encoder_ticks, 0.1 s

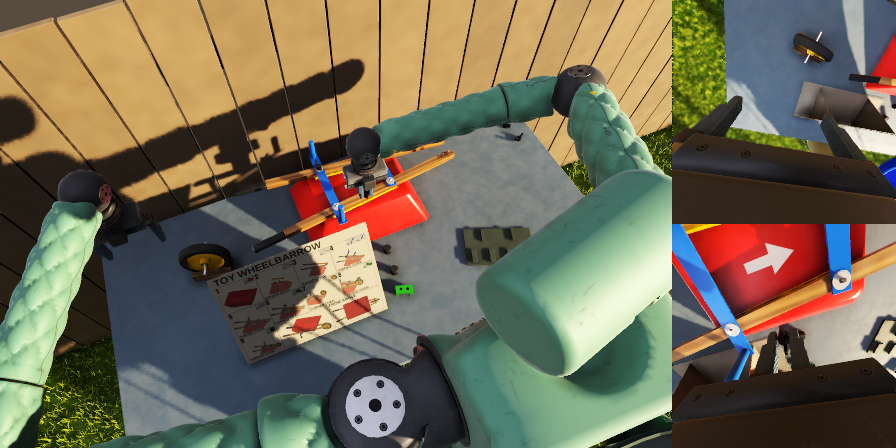R joints 77 27 -97 105 -104 81 -96, 686 26 191, 0 0 -100, -8 -100 0, 16. L joints 87 85 -85 111 90 -92 26, 629 602 403, 0 0 -100, 0 -100 0, 110. Torso joints 792. Base. Camera -5 283 1303, 49 -11 -87, -35 -93 -8
2929,2356,950,3245,859,2972,959,16,3034,3018,1086,3309,3074,1003,2339,110,792,0,0,2048

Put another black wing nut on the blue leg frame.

2946,2315,945,3195,879,2967,757,0,3034,3019,1086,3310,3074,1003,2339,110,792,0,0,2048
